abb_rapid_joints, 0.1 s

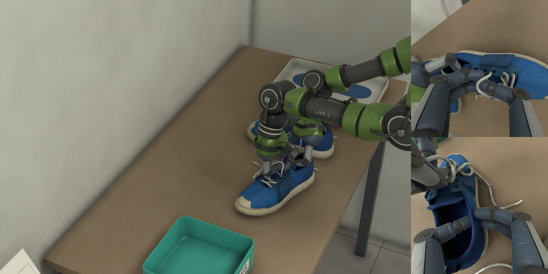R joints -13 13 49 58 -79 12, 497 36 49, 36 56 -75, 82 -57 -3, 1, tips 0 -14 126, 12 1 126, -12 7 130. L joints -13 8 76 -15 -82 -99, 479 100 91, -19 -37 -91, 36 83 -42, 0, tips 0 -1 126, 12 -1 129, -12 -1 129. Torso joints 822. Base. Camera 23 1438 1213, 37 -72 -59, -89 -45 -1
T_ROB_R: MoveAbsJ [-13.3,12.9,49.4,57.6,-78.6,11.7], vmax, fine, tool0;
T_ROB_R: g_MoveTo 0.8;
T_ROB_R: Set_thumb [0.0,-13.9,126.3];
T_ROB_R: Set_index [11.5,0.6,126.3];
T_ROB_R: Set_middle [-11.5,7.4,130.0];
T_ROB_L: MoveAbsJ [-13.1,7.9,75.8,-15.3,-82.0,-99.2], vmax, fine, tool0;
T_ROB_L: g_MoveTo 0.0;
T_ROB_L: Set_thumb [0.0,-0.9,126.3];
T_ROB_L: Set_index [11.5,-0.7,129.3];
T_ROB_L: Set_middle [-11.5,-0.5,129.3];
Set_torso [822.4];
Set_base [0.0,0.0,0.0];

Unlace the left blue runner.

T_ROB_R: MoveAbsJ [-13.7,12.3,48.6,57.6,-75.9,9.1], vmax, fine, tool0;
T_ROB_R: g_MoveTo 0.0;
T_ROB_R: Set_thumb [0.0,-0.2,118.1];
T_ROB_R: Set_index [11.5,-4.6,123.7];
T_ROB_R: Set_middle [-11.5,-4.3,122.6];
T_ROB_L: MoveAbsJ [-12.2,8.2,77.3,-15.3,-83.5,-100.5], vmax, fine, tool0;
T_ROB_L: Set_thumb [0.0,-12.6,116.6];
T_ROB_L: Set_index [11.5,9.7,122.3];
T_ROB_L: Set_middle [-11.5,10.1,122.1];
Set_base [0.0,0.1,0.0];
